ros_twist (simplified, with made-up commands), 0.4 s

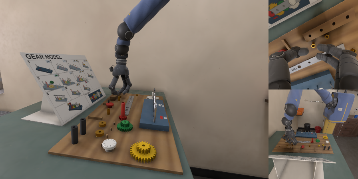R 648 -794 53, 0 0 -100, -57 -82 0, 22, tips 0 -24 158, 15 20 160, -15 20 159. Base. Camera 543 -32 272, 3 -97 -24, -100 -4 6

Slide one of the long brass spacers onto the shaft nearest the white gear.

twist: {linear: {x: -0.003, y: 0.003, z: -0.061}, angular: {x: 0.00, y: 0.00, z: 0.00}}
gripper: {position: 0.022}
thumb: {thumb_x: 0.000, thumb_y: 0.004, thumb_z: -0.002}
index: {index_x: 0.000, index_y: 0.000, index_z: 0.000}
middle: {middle_x: 0.000, middle_y: 0.000, middle_z: 0.000}
cmd_vel: {linear: {x: 0.000, y: 0.000}, angular: {z: 0.000}}
